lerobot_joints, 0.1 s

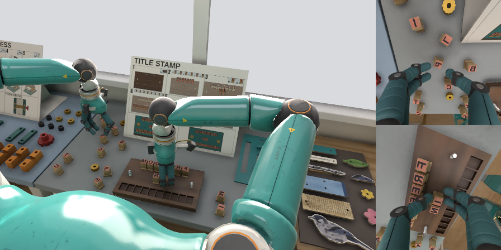R joints 124 47 -81 117 -81 83 73, 394 -16 853, -1 1 -100, -92 -39 1, 22, tips 0 -20 146, 12 18 147, -12 19 147. L joints 127 81 -98 103 -76 79 -47, 522 273 863, 0 1 -100, -7 -100 -1, 28, tips 0 23 145, 12 -22 147, -12 -22 147. Torso joints 356. Base. Camera -77 -196 1451, 76 19 -63, 25 -97 1
{"right_j1.pos": 124.1, "right_j2.pos": 47.4, "right_j3.pos": -81.0, "right_j4.pos": 117.3, "right_j5.pos": -80.6, "right_j6.pos": 82.7, "right_j7.pos": 73.4, "right_grip.pos": 17, "right_thumb_x.pos": 0.0, "right_thumb_y.pos": -19.8, "right_thumb_z.pos": 145.9, "right_index_x.pos": 11.5, "right_index_y.pos": 18.5, "right_index_z.pos": 147.1, "right_middle_x.pos": -11.5, "right_middle_y.pos": 19.2, "right_middle_z.pos": 147.0, "left_j1.pos": 127.3, "left_j2.pos": 80.6, "left_j3.pos": -97.6, "left_j4.pos": 103.3, "left_j5.pos": -75.8, "left_j6.pos": 78.7, "left_j7.pos": -47.0, "left_grip.pos": 22, "left_thumb_x.pos": 0.0, "left_thumb_y.pos": 22.9, "left_thumb_z.pos": 145.2, "left_index_x.pos": 11.5, "left_index_y.pos": -22.1, "left_index_z.pos": 146.6, "left_middle_x.pos": -11.5, "left_middle_y.pos": -21.8, "left_middle_z.pos": 146.7, "t1.pos": 356.2, "forward.pos": 0.0, "left.pos": 0.0, "turn_left.pos": 0.0}

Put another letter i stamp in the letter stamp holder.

{"right_j1.pos": 125.6, "right_j2.pos": 50.3, "right_j3.pos": -78.4, "right_j4.pos": 119.0, "right_j5.pos": -77.3, "right_j6.pos": 85.1, "right_j7.pos": 66.9, "right_grip.pos": 22, "right_thumb_x.pos": 0.0, "right_thumb_y.pos": -22.8, "right_thumb_z.pos": 145.9, "right_index_x.pos": 11.5, "right_index_y.pos": 22.3, "right_index_z.pos": 146.9, "right_middle_x.pos": -11.5, "right_middle_y.pos": 22.2, "right_middle_z.pos": 147.0, "left_j1.pos": 127.3, "left_j2.pos": 80.6, "left_j3.pos": -97.6, "left_j4.pos": 103.3, "left_j5.pos": -75.8, "left_j6.pos": 78.7, "left_j7.pos": -46.9, "left_grip.pos": 22, "left_thumb_x.pos": 0.0, "left_thumb_y.pos": 23.0, "left_thumb_z.pos": 145.1, "left_index_x.pos": 11.5, "left_index_y.pos": -22.2, "left_index_z.pos": 146.6, "left_middle_x.pos": -11.5, "left_middle_y.pos": -22.4, "left_middle_z.pos": 146.7, "t1.pos": 356.2, "forward.pos": -0.1, "left.pos": 0.2, "turn_left.pos": 0.0}
